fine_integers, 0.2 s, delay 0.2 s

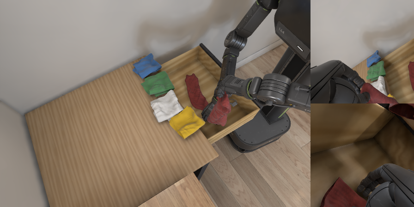R 473 37 679, -5 -2 -100, 93 37 -5, 27, tips 13 21 104, 18 59 105, 3 60 105, -10 58 102, -24 60 91. L 532 132 1134, 5 -13 -99, -37 92 -14, 0, tips 14 -38 102, 17 -51 105, 3 -47 105, -10 -45 102, -23 -46 92. Base. Camera 873 429 1802, -11 -48 -87, -92 38 -9
47320,3732,67931,-17498,-25795,715,2658,1268,2064,10415,1767,5936,10524,310,6028,10514,-1010,5843,10220,-2362,6018,9141,53212,13161,113429,-5908,30550,-2143,0,1417,-3849,10185,1729,-5145,10538,270,-4749,10452,-1043,-4458,10233,-2346,-4585,9202,0,0,0

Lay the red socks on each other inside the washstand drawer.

47201,3694,67926,-17499,-25795,714,1286,1321,2723,10302,1767,5490,10476,307,5665,10464,-1009,5403,10221,-2310,5567,9143,53212,13154,113435,-5905,30551,-2130,0,1494,-5135,9582,1665,-4017,10107,332,-4376,10262,-1044,-4452,10234,-2343,-4580,9203,-2,-2,0
